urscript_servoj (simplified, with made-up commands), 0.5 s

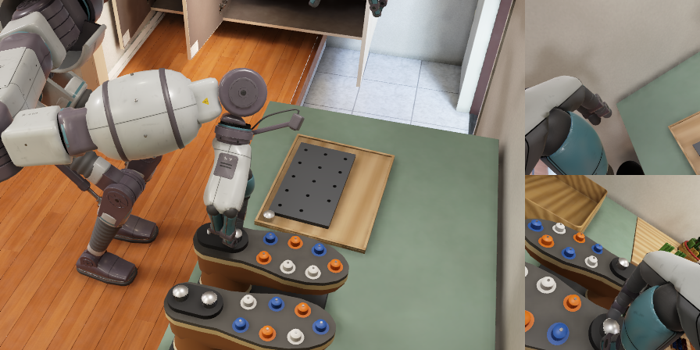R joints 150 75 -103 102 64 -115 113, 673 -614 195, 2 0 -100, -10 -99 -1, 7, tips 19 38 153, 24 75 154, 9 56 78. L joints 142 27 -75 100 72 -98 70, 760 -24 346, 0 0 -100, -100 0 0, 119, tips 22 14 152, 30 -130 154, 6 -130 154. Torso joints 268. Base. Camera 922 -1331 1052, -19 70 -69, 97 26 0
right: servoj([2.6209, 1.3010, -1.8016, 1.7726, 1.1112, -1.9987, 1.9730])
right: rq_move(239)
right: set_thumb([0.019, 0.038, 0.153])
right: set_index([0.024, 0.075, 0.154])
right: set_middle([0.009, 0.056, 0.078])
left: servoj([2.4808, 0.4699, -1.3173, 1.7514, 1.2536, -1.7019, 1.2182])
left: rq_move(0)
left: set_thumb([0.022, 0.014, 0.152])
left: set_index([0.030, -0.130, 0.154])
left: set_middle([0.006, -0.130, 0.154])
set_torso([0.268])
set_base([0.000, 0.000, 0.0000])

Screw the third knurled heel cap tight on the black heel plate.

right: servoj([2.9120, 1.1626, -2.2308, 1.6482, 1.3733, -2.0097, 2.3317])
right: rq_move(255)
right: set_thumb([0.025, 0.055, 0.148])
right: set_index([0.026, 0.064, 0.150])
left: servoj([2.4790, 0.4699, -1.3181, 1.7513, 1.2527, -1.7004, 1.2183])
set_base([0.000, 0.000, 0.0003])
